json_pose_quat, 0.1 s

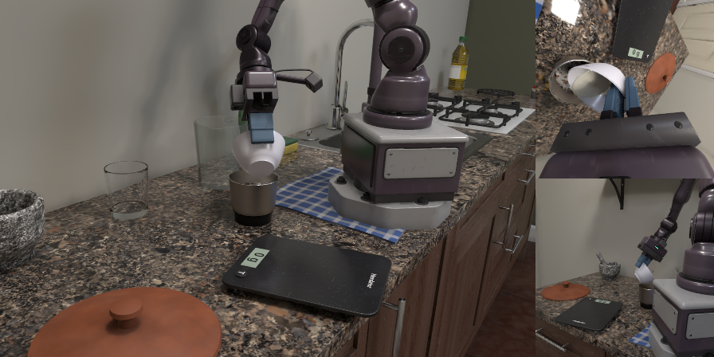R 275 81 170, -2 56 -83, -1 83 56, 7. Camera 393 879 372, -15 -93 -32, -99 15 2
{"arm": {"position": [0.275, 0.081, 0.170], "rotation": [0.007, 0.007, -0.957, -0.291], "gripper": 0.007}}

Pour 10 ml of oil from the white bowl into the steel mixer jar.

{"arm": {"position": [0.276, 0.079, 0.170], "rotation": [0.009, 0.006, -0.951, -0.309], "gripper": 0.000}}
